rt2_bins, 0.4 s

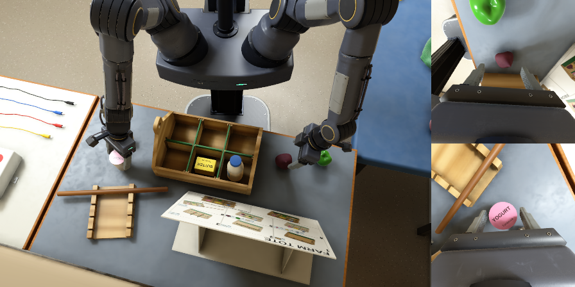R 429 -338 858, 26 -22 -94, -65 -76 0, 73. L 405 234 884, -8 -33 -94, 97 -23 -1, 81. Base. Camera 860 35 1892, -43 -5 -90, -5 100 -3

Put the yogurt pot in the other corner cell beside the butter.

0 128 128 128 128 128 128 99 128 128 128 128 128 128 67 128 128 128
